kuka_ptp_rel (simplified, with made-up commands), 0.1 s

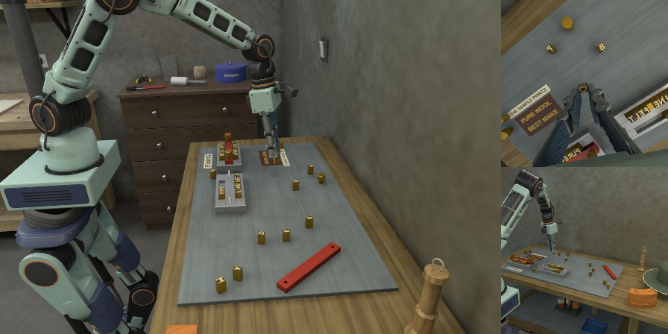R joints 26 35 42 96 -33 53 49, 577 23 102, 14 -5 -99, -35 -94 -1, 15. Torso joints 416. Base. Camera 460 -930 517, 5 90 -44, 100 -7 -3

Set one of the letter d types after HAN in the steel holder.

PTP_REL {A1 -0.14, A2 -3.50, A3 -2.72, A4 4.11, A5 2.25, A6 -1.04, A7 9.09}
GRIP(8.9)
